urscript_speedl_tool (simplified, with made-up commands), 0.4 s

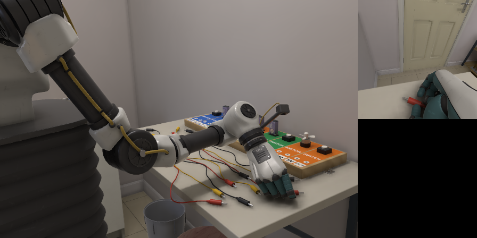R 249 398 684, 48 88 -3, -7 0 -100, 7, tips 17 31 105, 18 63 107, 6 44 73, -10 41 65, -22 39 59. Base. Camera 1261, -1 28 96, 100 5 0

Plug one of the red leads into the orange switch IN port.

speedl(in_tool([-0.003, 0.000, 0.007, -0.01, 0.01, 0.01]), a=5)
rq_move(236)
set_thumb([0.001, -0.002, 0.003])
set_index([0.001, 0.003, 0.004])
set_middle([0.001, 0.000, 0.004])
set_ring([0.000, -0.001, 0.003])
set_little([0.000, 0.000, 0.000])
set_base([0.000, 0.000, 0.000])
